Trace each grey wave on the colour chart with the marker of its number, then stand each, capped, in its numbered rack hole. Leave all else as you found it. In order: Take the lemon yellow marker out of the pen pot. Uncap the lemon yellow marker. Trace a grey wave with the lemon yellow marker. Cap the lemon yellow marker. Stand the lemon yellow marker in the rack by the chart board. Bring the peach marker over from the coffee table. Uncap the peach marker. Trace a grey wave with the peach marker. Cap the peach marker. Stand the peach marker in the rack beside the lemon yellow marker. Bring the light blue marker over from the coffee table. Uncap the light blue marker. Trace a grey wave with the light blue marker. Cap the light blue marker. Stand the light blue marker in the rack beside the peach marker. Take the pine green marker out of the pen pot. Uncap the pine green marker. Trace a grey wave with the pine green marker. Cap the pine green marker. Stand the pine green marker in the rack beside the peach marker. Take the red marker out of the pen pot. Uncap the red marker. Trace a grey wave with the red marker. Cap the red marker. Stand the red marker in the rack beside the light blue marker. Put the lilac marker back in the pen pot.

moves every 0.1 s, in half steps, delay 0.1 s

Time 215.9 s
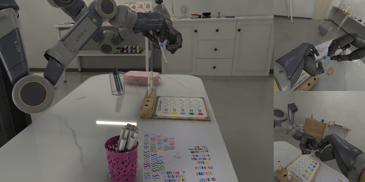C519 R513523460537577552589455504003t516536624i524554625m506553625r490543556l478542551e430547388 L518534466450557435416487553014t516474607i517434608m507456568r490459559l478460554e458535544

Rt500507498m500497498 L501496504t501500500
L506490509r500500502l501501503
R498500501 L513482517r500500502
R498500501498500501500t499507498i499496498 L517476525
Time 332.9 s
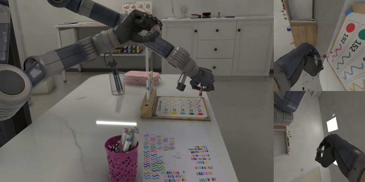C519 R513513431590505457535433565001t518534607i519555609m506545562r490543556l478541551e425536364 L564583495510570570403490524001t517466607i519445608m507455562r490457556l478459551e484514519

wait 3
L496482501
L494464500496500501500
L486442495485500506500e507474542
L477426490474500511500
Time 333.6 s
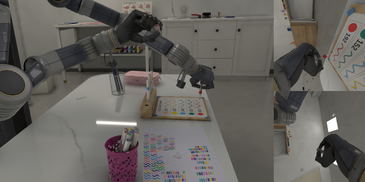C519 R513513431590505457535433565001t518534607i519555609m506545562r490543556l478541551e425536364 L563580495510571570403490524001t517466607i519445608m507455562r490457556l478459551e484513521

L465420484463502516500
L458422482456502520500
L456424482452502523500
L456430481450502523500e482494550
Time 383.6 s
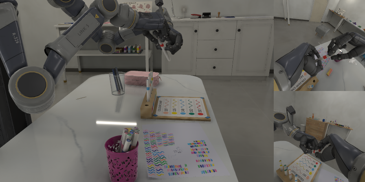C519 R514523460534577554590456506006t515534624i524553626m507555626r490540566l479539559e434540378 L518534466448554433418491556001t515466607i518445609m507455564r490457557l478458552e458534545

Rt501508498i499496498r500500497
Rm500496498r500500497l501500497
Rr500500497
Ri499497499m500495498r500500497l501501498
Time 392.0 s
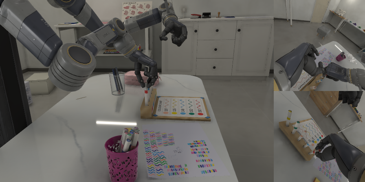C519 R502567468501600494598500518003t515536624i523553625m507554625r490543556l478541551e454530391 L525528481448553433418491556014t517473607i517433608m507457574r490460566l478461559e461529549

hold
hold
Rt499508498i500498499m499494497
Rt499503499i500499500m500498499
Rt500499500i500501500m500501500
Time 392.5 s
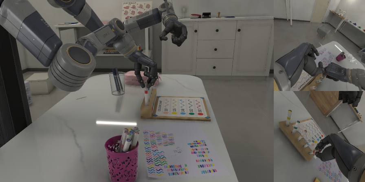C519 R502567468501600494598500518003t515535624i524553625m507554625r490543556l478541551e454530391 L525528481448553433418491556014t517473607i517433608m507457574r490460566l478461559e461529549

Rt500498500i500502500m500502500
Rt500497500i500504500m500503500
Rt500496500i500505500m500504500
Rt500494500i500510500m500510500r500498504l500500503
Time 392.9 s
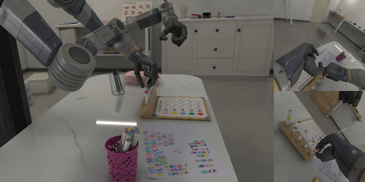C519 R502567468501600494598500518008t515533624i524556625m507556626r490543556l478541551e454530391 L525528481448553433418491556014t517473607i517433608m507457574r490460566l478461559e461529549

Rt500497500i500507500m500508500r500499503l500499503
Rr500498507l501498506
Rr500499504l500499504
R499498498t500499500i500501500m499501500r500500504l500500503
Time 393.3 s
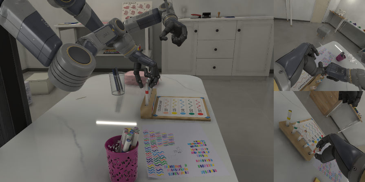C519 R502567468501600494598500518021t515529624i524564625m507565626r490542560l478540554e454530391 L525528481448553433418491556014t517473607i517433608m507457574r490460566l478461559e461529549

R499488498r500500502l500500502
R498476499i500501500r500500502
R498458501
R498444501r500500502l501500501e523474502
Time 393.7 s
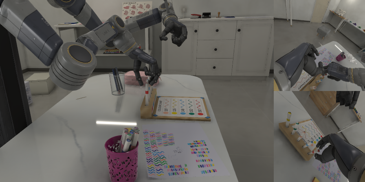C519 R502564468501600494598500518023t515528624i524565625m506566626r490541564l478540558e454529391 L525528481448553433418491556014t517473607i517433608m507457574r490460566l478461559e461529549

R498432499r500499501e528468503
R499426498r500499501e526468506
R498438499l500500501e520474507
R498456499e516480506
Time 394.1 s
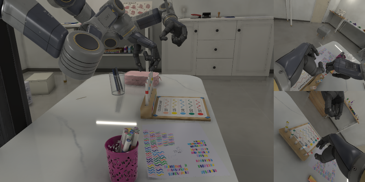C519 R502548468501600494598500518023t515528624i524565625m506566626r490540566l479539559e460523392 L525528481448553433418491556014t517473607i517433608m507457574r490460566l478461559e461529549

R498476499
hold
hold
hold
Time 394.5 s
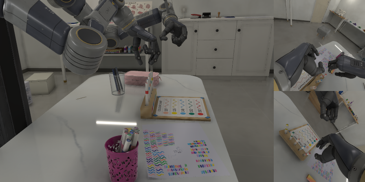C519 R502544468501600494598500518023t515528624i524565625m506566626r490540566l479539560e462521393 L525528481448553433418491556014t517473607i517433608m507457574r490460566l478461559e461529549

hold
B499500499
B493500494
B482500484
B469500472
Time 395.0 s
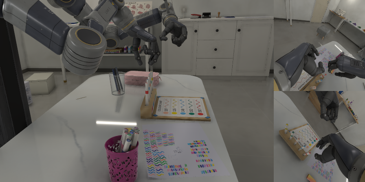C519 R501544467501600494598500518023t515528624i524565625m506566626r490540566l479539560e460521393 L525529480448553433418491557014t517473607i517433608m507457574r490460566l478461559e461529549

B457500462
B448501454
B442502448
B439502445
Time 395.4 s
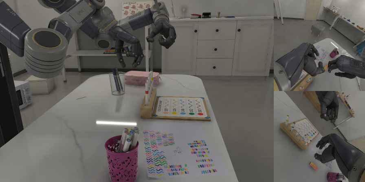C519 R483544458500600494600500507023t515528624i524565625m506566626r490540566l479539560e435521389 L508528468441554440425491566014t517473607i517433608m507457574r490460566l478461559e452529544

B439502444
B442502447
B447501452
B455501459
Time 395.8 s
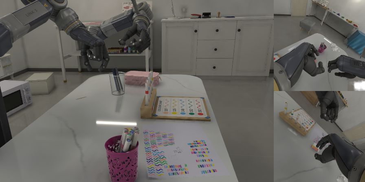C519 R454544448500600494599500490023t515528624i524565625m506566626r490540566l479539560e395521388 L481528454432554450437491577014t517473607i517433608m507457574r490460566l478461559e439529538

B465501468
B477500478
B490500490
hold
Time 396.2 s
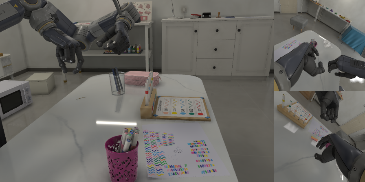C519 R437544445499600494598500480023t515528624i524565625m506566626r490540566l479539560e371521391 L463528448427554458445492583014t517473607i517433608m507457574r490460566l478461559e430529535

hold
hold
hold
hold
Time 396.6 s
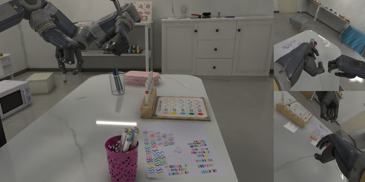C519 R437544444498600494598500479023t515528624i524565625m506566626r490540566l479539560e371521391 L464529447427553458446491584014t517473607i517433608m507457574r490460566l478461559e430529535

hold
hold
hold
hold
Ri500501500
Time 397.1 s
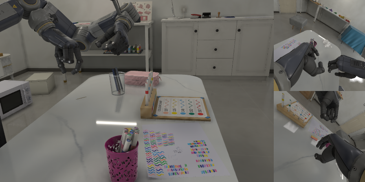C519 R437544445499600494598500479023t515528624i524565625m506566626r490540566l479539560e371521391 L463528447427553458446491584014t517473607i517433608m507457574r490460566l478461559e430529536

Rt500493502i499510502m500493495
Rt500479502i497524502m499482480
Rt500468500i495533500m499480465
Rt500468497i493529496m500486459
Ri494517496m501495473
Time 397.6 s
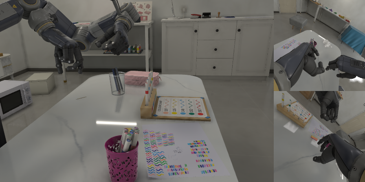C519 R437544445499600494598500479045t515509626i521589628m505548605r490540566l479539560e371521391 L463528447427553458446491584014t517473607i517433608m507457574r490460566l478461559e430529536

hold
Rm501500495
Rm500500496
R493498496500498500500t500511501i499494501
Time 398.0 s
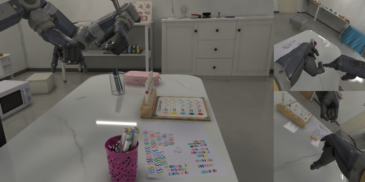C519 R437544445499600494598500479071t515489623i515605624m506543578r490540566l479539560e371521391 L463528447427553458446491584014t517473607i517433608m507457574r490460566l478461559e430529536

R482498486500496500500t501515501i500485502
R467500469502492499500t500515497i500484497
R448500450502484499500t500512491i500487493
R434504437502480499500t501513483i501487483e411526443
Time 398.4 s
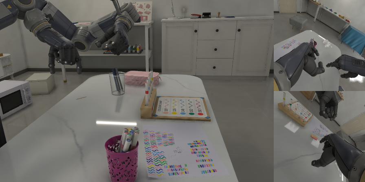C519 R433544441499600494598500483050t515503624i515591625m506543575r490540566l479539560e367522388 L463528447427553458446491584014t517473607i517433608m507457574r490460566l478461559e430529536

R429512432502480499500i501489486e393526445
R429522432502480501500t501511491i501490491e380530459
R432534435502480501500t500511497i501490498e371532473
R434544438502482501500t501510499e366528487
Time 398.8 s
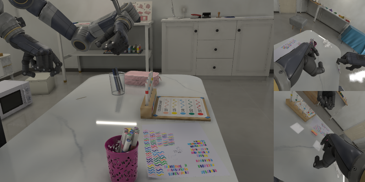C519 R418547427500600496600500498028t516517608i516576608m506543575r490540566l479539560e344529377 L463528447427553458446491584014t517473607i517433608m507457574r490460566l478461559e430529536

R436550438502484501500t501508500i501495500e366520500
R439556439502484499500t500499500i500499499e368510509
R442564445502484499500t499496499i500497498m500500498r500500499l500500499e378500515
R447570448502484501500t500500499i500497500m500501500r500500501l500499500e394488515
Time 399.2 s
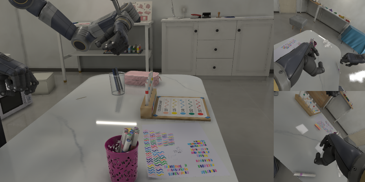C519 R405558414501600498599500512014t517527607i517568608m506543574r490540566l479539560e314534376 L463528447427553458446491584014t517473607i517433608m507457574r490460566l478461559e430529536

R449574447501486502500r500500501e410478511
R450574451501488502500t501504500
R454574456502488501500t500501500i500498499r500500499l501500500
R461572463502488499500i500499500
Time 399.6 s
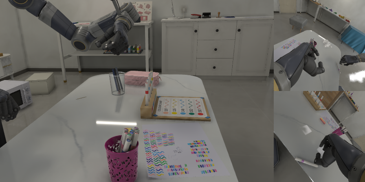C519 R395572404500600499598500522014t517526606i517566608m506544574r490540567l478539560e293530379 L463528447427554458446491584014t517473607i517433608m507457574r490460566l478461559e430529536

R475566474500492500500i500498499
R486556485t500501500i500501500
R493540496i500501500
R498524501
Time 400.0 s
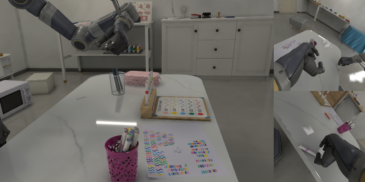C519 R388588397500600500596500528013t517527606i517565608m506544574r490540566l479539559e287527380 L463528447427554458446491584014t517473607i517433608m507457574r490460566l478461559e430529536

hold
Ri500499500
hold
hold
hold
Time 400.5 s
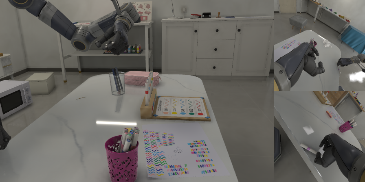C519 R387592396500600500596500528012t517528606i518566608m506544574r490540566l479539559e287528381 L463528447427554458446491584014t517473607i517433608m507457574r490460566l478461559e430529536

R498500501
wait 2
R498506499
R497514497
R497522497
R495528497
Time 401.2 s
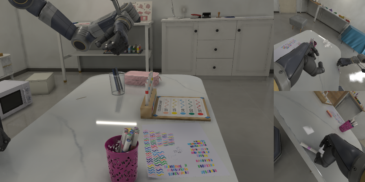C519 R387594396500600500596500528012t517528606i518566608m506544574r490540566l479539559e287528381 L463528447427554458446491584014t517473607i517433608m507457574r490460566l478461559e430529536

R496526499
R499520498
R500516500
R499510502
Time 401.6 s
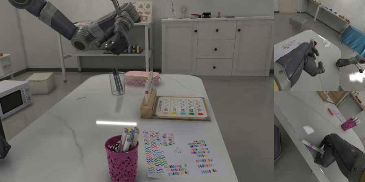C519 R387600395500600500596500528012t517528606i518566608m506544574r490540566l479539559e288529381 L463528447427554458446491584014t517473607i517433608m507457574r490460566l478461559e430529536

R499504502
hold
Rt500504500i500496500
Rt500505500i500495500
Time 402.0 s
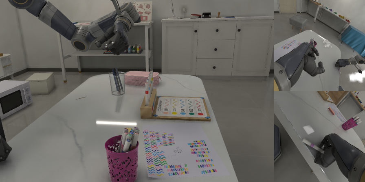C519 R387601396500600500596500528012t517528606i518565608m506544574r490540566l479539559e288529382 L463528447427554458446491584014t517473607i517433608m507457574r490460566l478461559e430529536

hold
Ri500495500
Ri500495500
Rt500502500
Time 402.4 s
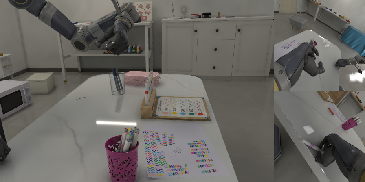C519 R387601396500600500596500528005t517533606i518561608m506544574r490540566l479539559e288529382 L463528447427554458446491584014t517473607i517433608m507457574r490460566l478461559e430529536

Rt500503500i500495500
Rt500503500i500499500
Rt501501499i501498499
Rt501504497i501495497m500500497r500501498l500500498
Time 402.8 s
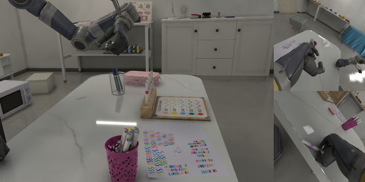C519 R387601396500600500596500528001t517535607i518557608m506544574r490540566l479539559e288529382 L463528447427554458446491584014t517473607i517433608m507457574r490460566l478461559e430529536

Rt501506496i501493496r500500497
Rm500500497r500500497l501500497
Rt501507497i502492496m500500497r500500497
Rm500500497r500500497l501501497
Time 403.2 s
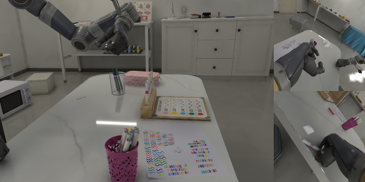C519 R387601396500600500596500528000t518535605i519556607m506544571r490540563l479539557e288529382 L463528447427554458446491584014t517473607i517433608m507457574r490460566l478461559e430529536

Rm500500497r500500497
Ri500493496m500500497r500500497l500500498
Rm500500497r500501497l500500498
R498498501
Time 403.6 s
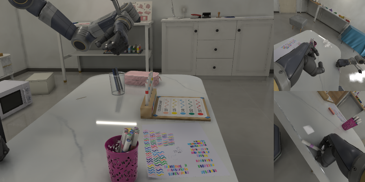C519 R387601396500600500596500528000t518535605i519556607m506544567r490540559l479539554e288529382 L463528447427554458446491584014t517473607i517433608m507457574r490460566l478461559e430529536

R500492500m500500497r500501498l500501498
R505482503500498500500
R515468509499492498500
R532462521499480498500m500501499r499501499l500501499
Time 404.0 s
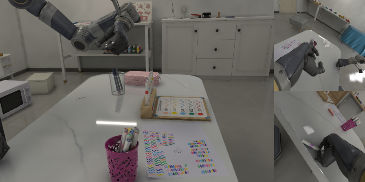C519 R388598396500600500595500530000t518535605i519556608m506544564r491541557l479540552e288529381 L463528447427554458446491584014t517473607i517433608m507457574r490460566l478461559e430529536

R552460532500468500500
R568470540500460500500
R578486544500454500500
R580496547500452500500
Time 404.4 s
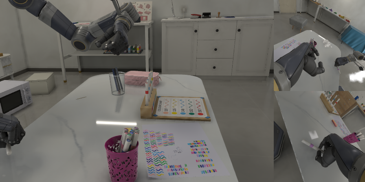C519 R400591403500600500585500553000t518535605i519556608m506545563r490542556l478541551e302527373 L463528447427554458446491584014t517473607i517433608m507457574r490460566l478461559e430529536

R581498549500452500500
R579500550499452498500
R579502550499452498500
R577510548499454498500
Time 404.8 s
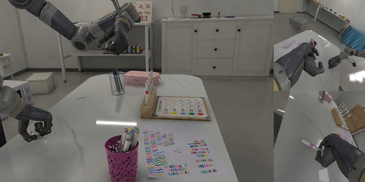C519 R418592414500600500559500580000t518535605i519556608m506545563r490542556l478541551e329526370 L463528447427554458446491584014t517473607i517433608m507457574r490460566l478461559e430529536

R569526544501458498500e614492541
R552536534501468498500
R530536519499480498500
R513528509499490498500
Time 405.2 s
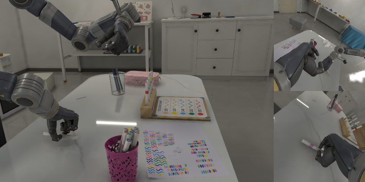C519 R432598422500600501535499594000t518535605i519556608m506545563r490542556l478541551e353525378 L463528447427553458446491584014t517473607i517433608m507457574r490460566l478461559e430529536

R503516503
R500508500
hold
hold
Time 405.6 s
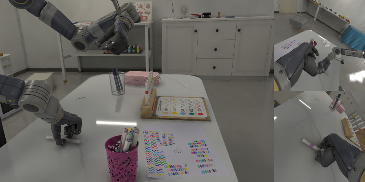C519 R433601423500600501532499595000t518535605i519556608m506545563r490542556l478541551e357526382 L463528447427553458446491584014t517473607i517433608m507457574r490460566l478461559e430529536

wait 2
Rt500505498i501494497r500501499
Rt500502499i500498499r500501500
Rt500499500i500501500r500499500
Rt500498500i500502500r500499500
